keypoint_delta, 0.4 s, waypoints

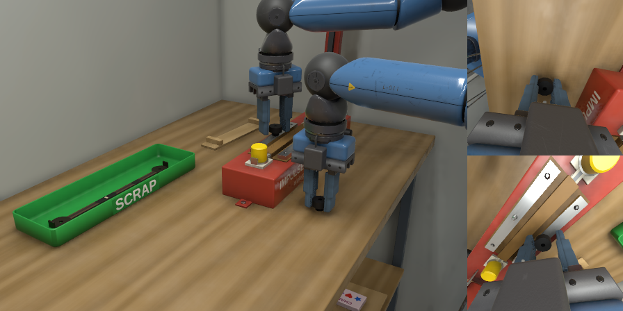R 80 336 931, 1 100 0, -93 1 -36, 37. L 148 410 746, 0 100 0, -85 0 53, 25. Camera 428, 0 40 92, 100 1 0

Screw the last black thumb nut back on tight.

R503500504466501485535501512 L500500500521500488478500514
